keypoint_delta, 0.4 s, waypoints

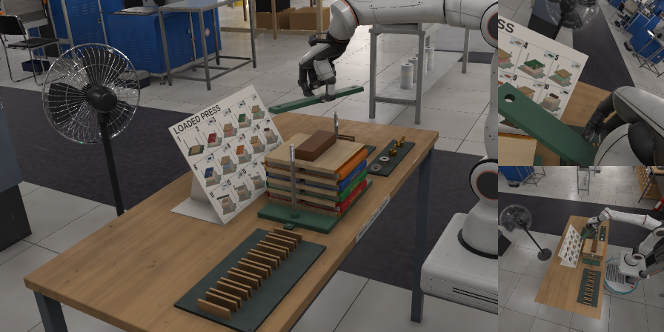R 165 516 1555, 3 100 -6, -51 7 85, 19, tips 24 38 155, 24 93 157, 9 64 89, -15 61 79, -31 59 72. Base. Camera 762, -3 41 91, 100 8 0

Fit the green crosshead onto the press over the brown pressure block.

R479498339490503535491498493t502522490i504478489m500499500r500500500l501500501
